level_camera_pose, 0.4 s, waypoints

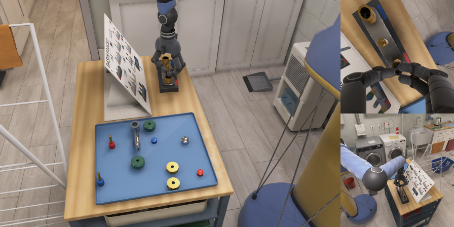R -9 756 1063, 0 100 0, 89 0 -46, 8, tips 0 -18 159, 15 12 160, -15 14 160. Camera 837, 0 69 73, 100 0 0
R498689516500600500589500454008t500500500i500500500m500500500

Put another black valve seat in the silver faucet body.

R498692516500600500589500454000t500503499i500498499m500497499
